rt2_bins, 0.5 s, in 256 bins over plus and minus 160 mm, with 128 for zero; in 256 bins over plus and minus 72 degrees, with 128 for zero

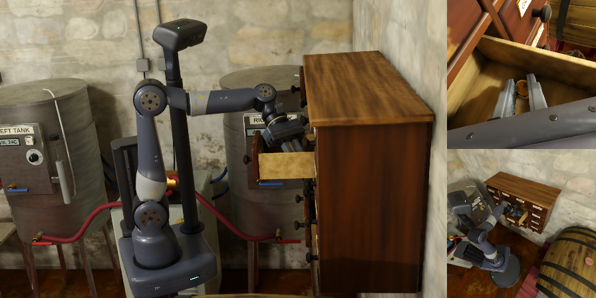R 302 405 1297, 72 13 -68, 17 -98 0, 19. Camera 1498 -195 1860, -89 28 -36, 33 94 -9

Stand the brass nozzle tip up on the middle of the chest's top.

0 115 125 152 128 129 142 225
